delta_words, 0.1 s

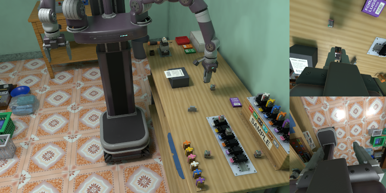R -463 660 1101, 0 100 0, -99 0 -16, 94. L 331 859 1150, 0 100 0, 16 0 -99, 20. Base. Camera 985, -2 65 76, 100 3 0

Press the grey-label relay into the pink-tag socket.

R near 1 tipaway 0 L near 1 tipaway 0 close 20 B555500500
